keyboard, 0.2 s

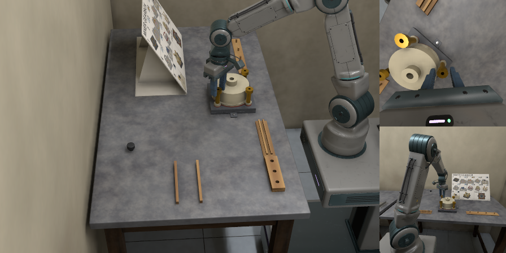R 96 1069 1423, -1 100 0, -64 -1 -77, 36. Base. Camera 1161, 0 66 75, 100 0 0

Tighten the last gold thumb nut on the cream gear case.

> e2 x36
